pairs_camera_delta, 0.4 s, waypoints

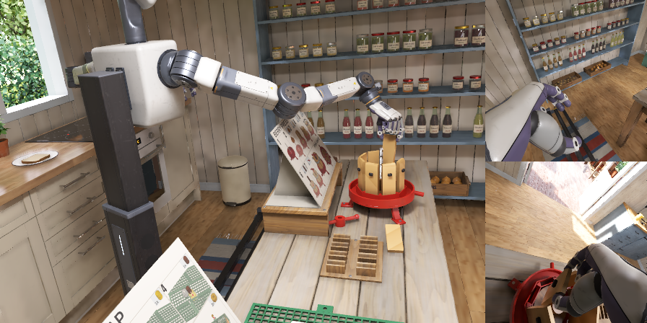R 538 -87 1536, 10 94 33, 75 15 -65, 26, tips 15 18 124, 15 75 125, 7 44 67, -10 42 60, -21 40 54. L -262 -323 2065, 57 81 13, -47 45 -76, 53, tips 15 -13 124, 24 -81 126, 7 -81 125, -10 -40 66, -21 -39 60. Base. Camera 744, -11 -94 -34

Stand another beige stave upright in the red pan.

R: position x=-2 y=+15 z=+1 rotation rx=+0.1 ry=+0.0 rz=+0.0 grip=-14 thumb thumb_x=+0 thumb_y=+5 thumb_z=-1 index index_x=+1 index_y=-4 index_z=+0 middle middle_x=+0 middle_y=+0 middle_z=+0 ring ring_x=+0 ring_y=+0 ring_z=+0 little little_x=+1 little_y=+0 little_z=+1 | L: position x=+0 y=+0 z=+0 rotation rx=-0.2 ry=+0.3 rz=-0.5 grip=+1 thumb thumb_x=-1 thumb_y=+0 thumb_z=+0 index index_x=+0 index_y=+0 index_z=+0 middle middle_x=+0 middle_y=+0 middle_z=+0 ring ring_x=+0 ring_y=+0 ring_z=-1 little little_x=+0 little_y=+0 little_z=+0 | base forward=+0 left=+0 turn_left=+0.0
